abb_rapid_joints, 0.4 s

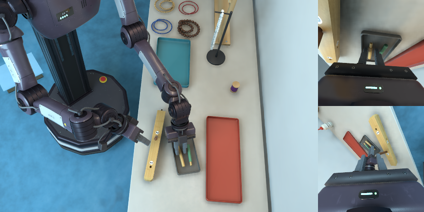R joints 36 12 -13 87 -83 -53 -1, 612 -72 185, 45 40 -80, -84 -12 -53, 32. L joints 34 -9 -5 53 -10 -61 -11, 697 58 24, 42 -22 -88, 47 88 0, 21. Torso joints 775. Camera 949 -371 1334, -31 34 -89, 66 75 5
T_ROB_R: MoveAbsJ [36.0,12.2,-13.5,87.2,-82.9,-53.5,-1.3], vmax, fine, tool0;
T_ROB_R: g_MoveTo 32.0;
T_ROB_L: MoveAbsJ [34.5,-9.0,-4.8,52.7,-9.7,-60.8,-10.9], vmax, fine, tool0;
T_ROB_L: g_MoveTo 20.8;
Set_torso [775.0];

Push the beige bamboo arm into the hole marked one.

T_ROB_L: MoveAbsJ [34.6,-9.0,-4.9,51.8,-9.6,-59.8,-10.9], vmax, fine, tool0;
T_ROB_L: g_MoveTo 0.0;
